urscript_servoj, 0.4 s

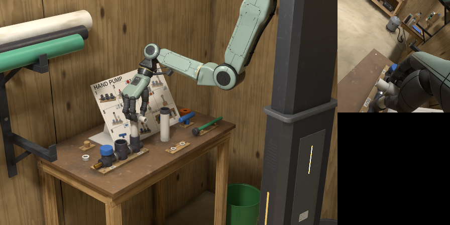R joints -22 12 89 36 -94 -76, 466 290 960, 1 -1 -100, -23 97 -1, 28, tips 19 31 148, 31 79 150, 8 79 150, -14 52 67. Torso joints 835. Base. Camera -1163 1301 1801, 75 -53 -40, -58 -81 0
servoj([-0.3882, 0.2146, 1.5553, 0.6274, -1.6333, -1.3293])
rq_move(192)
set_thumb([0.019, 0.031, 0.148])
set_index([0.031, 0.079, 0.150])
set_middle([0.008, 0.079, 0.150])
set_ring([-0.014, 0.052, 0.067])
set_torso([0.835])
set_base([0.000, 0.000, 0.0000])

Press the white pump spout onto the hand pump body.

servoj([-0.3894, 0.2149, 1.5005, 0.6251, -1.5883, -1.3595])
rq_move(225)
set_thumb([0.023, 0.066, 0.135])
set_index([0.028, 0.061, 0.144])
set_middle([0.007, 0.062, 0.143])
set_ring([-0.014, 0.052, 0.068])
set_base([0.000, 0.000, 0.0001])
